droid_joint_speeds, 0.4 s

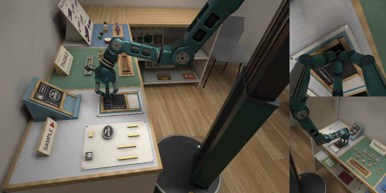R joints -13 16 80 30 -69 130, 499 150 884, 0 0 -100, -51 -86 0, 12, tips 0 -14 152, 11 6 152, -13 8 152. Torso joints 804. Base. Camera 152 683 1456, 21 -70 -68, -94 -35 7

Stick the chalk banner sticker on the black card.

[0.00, -0.01, -0.06, 0.00, 0.07, -0.04, 1.00, 0.000, 0.000, 0.000, 0.000, 0.000, 0.000, 0.000, 0.000, 0.000, 0.000, 0.000, 0.000, 0.000]
